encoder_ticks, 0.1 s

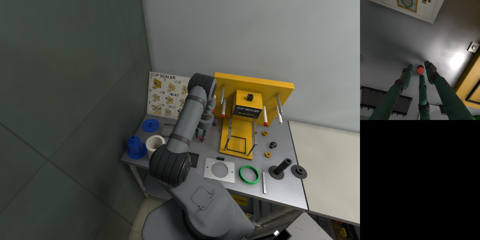R joints -15 70 63 89 -9 33 103, 450 -292 20, -1 0 -100, 25 -97 -1, 36. Torso joints 826. Base. Head -31 48. Camera 8 128 858, 57 -34 -75, -51 -86 0
1874,2840,2760,3065,1949,2423,3222,36,826,0,0,2048,1699,2599

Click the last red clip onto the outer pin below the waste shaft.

1870,2846,2766,3066,1957,2408,3220,36,826,0,0,2048,1699,2599
